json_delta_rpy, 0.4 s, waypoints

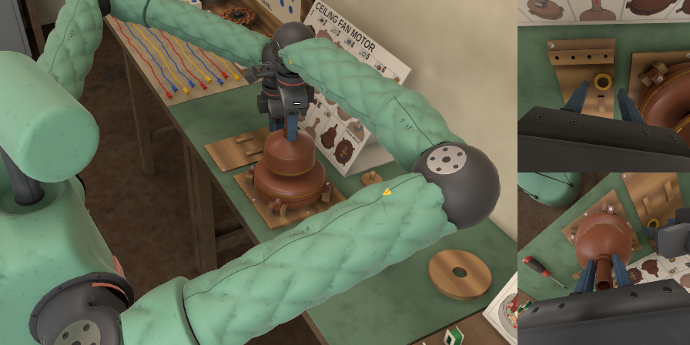R 611 156 180, 0 0 -100, 36 93 0, 31. L 659 306 53, 0 0 -100, -27 -96 0, 53. Camera 59 -757 963, 35 68 -65, 89 -46 -1

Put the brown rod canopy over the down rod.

{"right": {"position": {"x": 0.0, "y": 0.3, "z": -0.3}, "rotation": {"roll": 0.1, "pitch": 0.0, "yaw": 0.0}, "grip": 0.19}, "left": {"position": {"x": 0.1, "y": 0.7, "z": -33.8}}}
